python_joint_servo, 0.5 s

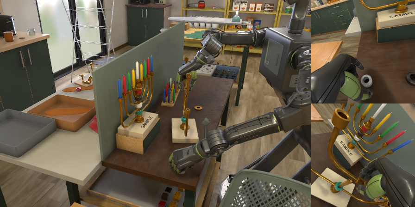R joints 91 0 -84 83 -127 94 -98, 523 91 1053, 0 -3 -100, 100 -6 0, 15, tips 16 31 124, 22 61 125, 6 60 126, -10 43 56, -22 42 51. L joints 72 62 -98 67 122 -28 -10, 571 400 855, 0 -38 -93, -100 0 0, 37, tips 15 -11 124, 15 -82 126, 6 -43 74, -10 -41 66, -22 -40 59. Torso joints 453. Base. Camera 692 1225 1542, -2 -89 -45, -100 2 0
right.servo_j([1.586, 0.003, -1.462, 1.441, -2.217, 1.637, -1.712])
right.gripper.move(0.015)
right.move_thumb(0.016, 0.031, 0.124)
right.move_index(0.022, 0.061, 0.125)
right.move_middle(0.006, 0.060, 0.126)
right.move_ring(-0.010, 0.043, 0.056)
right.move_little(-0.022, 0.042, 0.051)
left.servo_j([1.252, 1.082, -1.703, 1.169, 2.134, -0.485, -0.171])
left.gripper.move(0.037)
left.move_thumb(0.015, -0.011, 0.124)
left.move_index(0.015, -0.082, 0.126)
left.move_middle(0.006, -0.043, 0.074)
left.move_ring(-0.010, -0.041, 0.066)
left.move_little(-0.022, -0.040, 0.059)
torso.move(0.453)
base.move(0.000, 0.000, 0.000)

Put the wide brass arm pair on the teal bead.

right.servo_j([1.591, -0.044, -1.523, 1.381, -2.199, 1.566, -1.707])
right.gripper.move(0.000)
right.move_thumb(0.017, 0.051, 0.117)
right.move_index(0.022, 0.049, 0.120)
right.move_middle(0.006, 0.052, 0.122)
left.servo_j([1.277, 1.083, -1.739, 1.174, 2.154, -0.477, -0.176])
left.move_thumb(0.015, -0.010, 0.124)
left.move_little(-0.021, -0.040, 0.059)
torso.move(0.451)
